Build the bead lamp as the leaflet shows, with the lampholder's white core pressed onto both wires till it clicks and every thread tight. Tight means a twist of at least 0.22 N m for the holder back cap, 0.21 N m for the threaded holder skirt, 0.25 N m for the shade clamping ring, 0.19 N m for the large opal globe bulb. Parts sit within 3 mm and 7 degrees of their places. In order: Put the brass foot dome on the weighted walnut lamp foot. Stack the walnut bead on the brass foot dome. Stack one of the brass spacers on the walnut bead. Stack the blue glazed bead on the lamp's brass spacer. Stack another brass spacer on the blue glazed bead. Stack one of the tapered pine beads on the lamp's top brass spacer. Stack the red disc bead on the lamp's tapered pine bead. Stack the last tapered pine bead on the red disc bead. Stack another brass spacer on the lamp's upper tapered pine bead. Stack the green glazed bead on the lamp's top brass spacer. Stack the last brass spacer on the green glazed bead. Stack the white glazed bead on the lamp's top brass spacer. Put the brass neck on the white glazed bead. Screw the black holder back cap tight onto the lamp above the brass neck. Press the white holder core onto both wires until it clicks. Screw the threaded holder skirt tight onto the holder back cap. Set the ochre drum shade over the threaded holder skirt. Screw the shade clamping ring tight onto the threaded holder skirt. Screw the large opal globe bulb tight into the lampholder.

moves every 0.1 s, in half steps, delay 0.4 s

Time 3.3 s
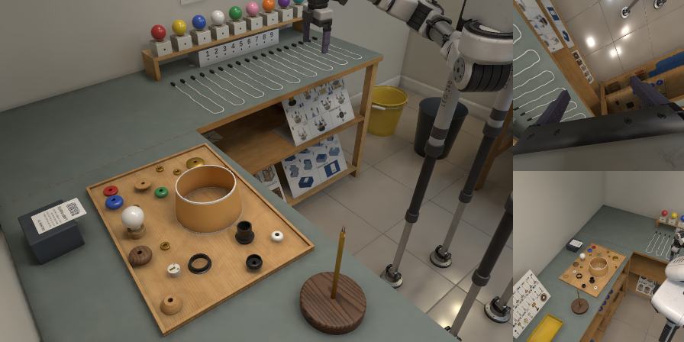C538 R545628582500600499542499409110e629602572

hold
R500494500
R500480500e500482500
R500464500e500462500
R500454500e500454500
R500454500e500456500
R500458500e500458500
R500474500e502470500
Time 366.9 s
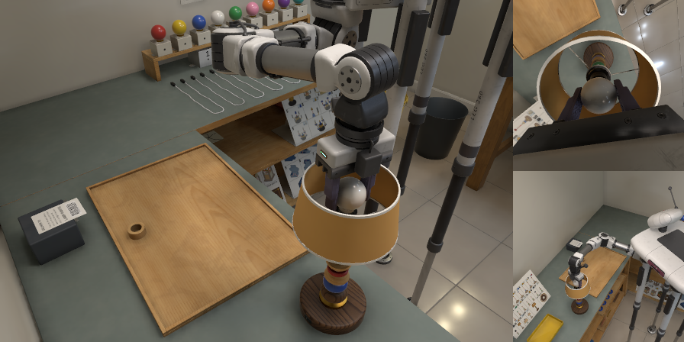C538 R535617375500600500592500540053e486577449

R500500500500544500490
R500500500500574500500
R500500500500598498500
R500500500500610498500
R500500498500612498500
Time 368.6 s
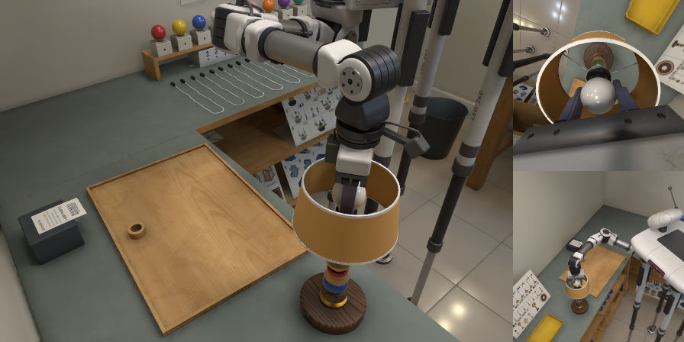C538 R535617375500600501451501413053e488565451

R498502500500614500500
R498502500500614500500e500496502
R500502500500614500500e498506500
R500502500500614500500
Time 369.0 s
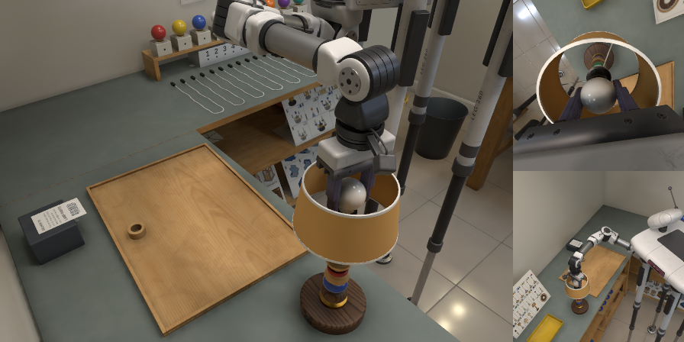C538 R535618375500600500406500467053e488563452

R500502500500614500500e500496504
R500502500500614500500e498506500
R500502500500614498500
R500502500500612498500e500496502
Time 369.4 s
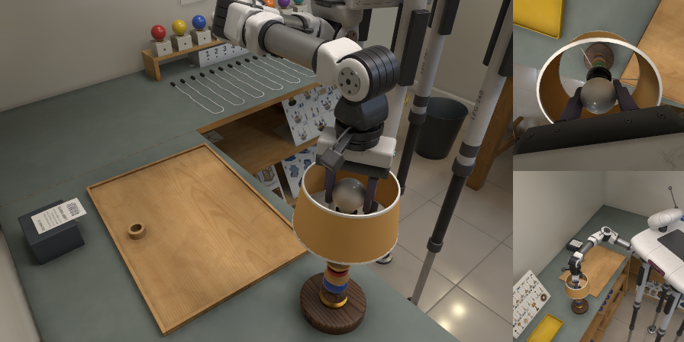C538 R535618375500600500418500557053e488563452

R500502500500610500500e498506500
R500502500500606500500
R500502500500588498500
R502502500500566498500
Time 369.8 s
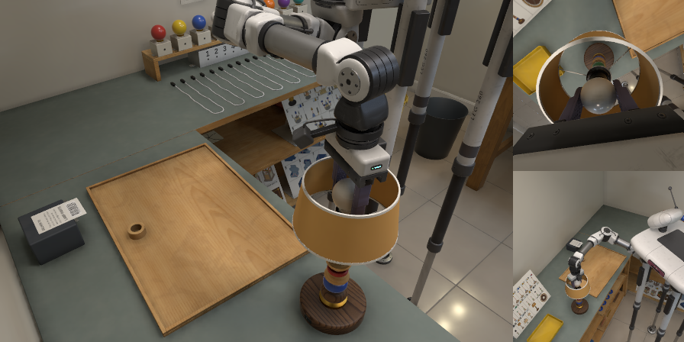C538 R535618375500600500487500599053e488562452

R502502500500538500500
hold
hold
R500500500500500498510
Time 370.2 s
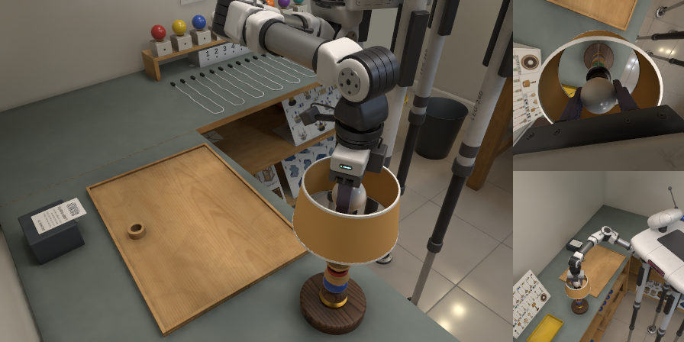C538 R535618375500600500554500584053e489561453

hold
hold
hold
R500500500498498500500
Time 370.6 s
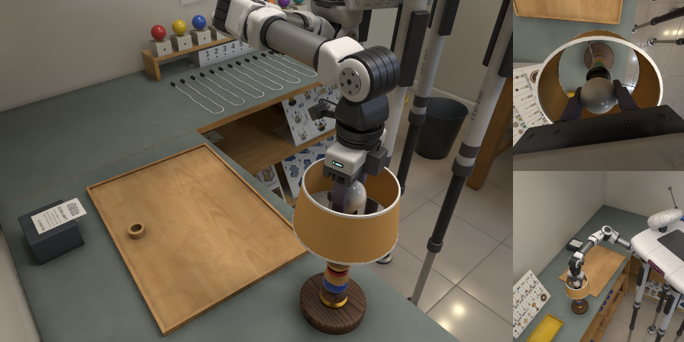C538 R535618375500600500563500578053e489560453

R500500500498478500500
R500500500500452500500
R500500498500424500500
R500500498500400502500
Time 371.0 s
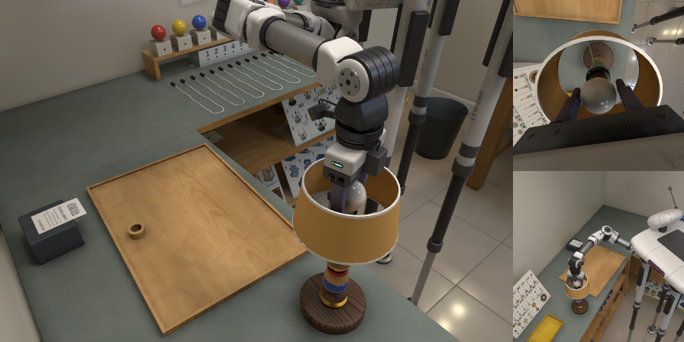C538 R535618375500600500563500578063e489561453

R498500500500386502500e492530492
R500500500500382502500
R500502500500384502500
R500500500500384502500
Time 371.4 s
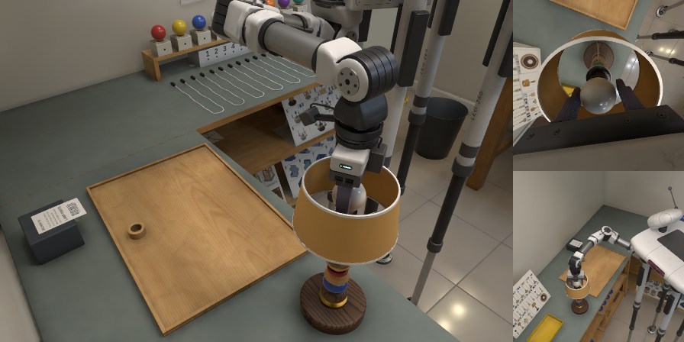C538 R535618375501600500525500597063e488564452

R500500500500384500500
R500500500500382500500
R500500500500382502500
R500500498500384502500
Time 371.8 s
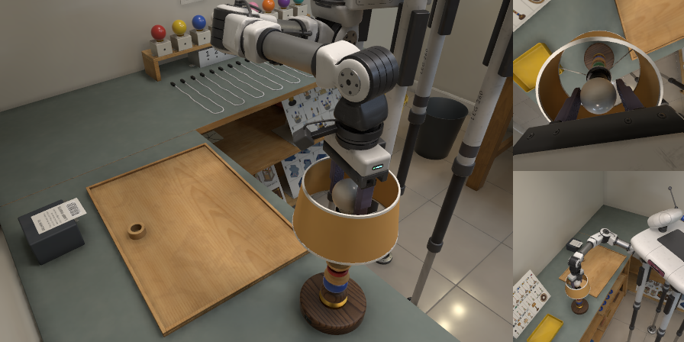C538 R535618375500600500444500583063e486569451

R500500500500384500500
R500500500500382500500
R500500500498382500500
R500500500500384502500e498522496
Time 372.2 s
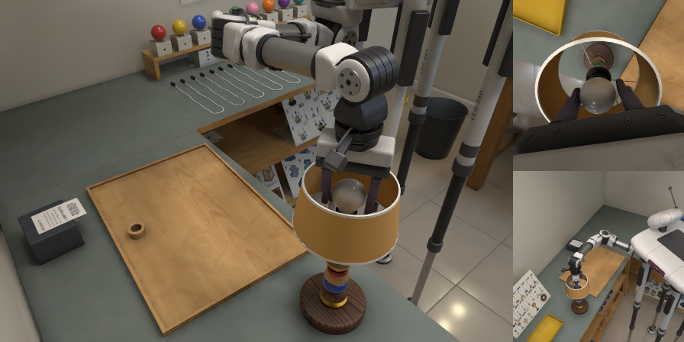C538 R535618375500600500402500521063e486572450

R500500500500384502500
R502500498500382500500e502494500
R502500500500382500500
R500498502500384502500
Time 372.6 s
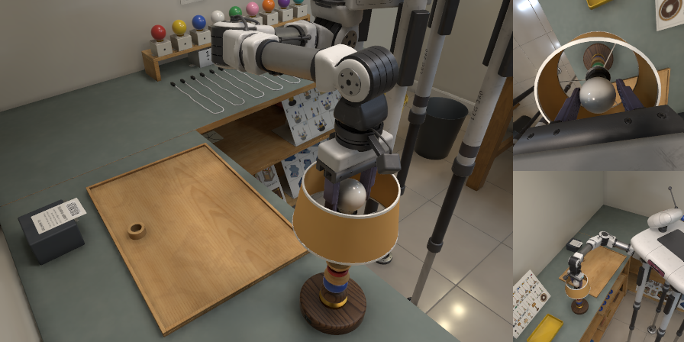C538 R535618375500600500420500440063e486575449

R500500500500384502500
R500502500500382502500
R500502500500382500500e500488504
R500500500500384500500
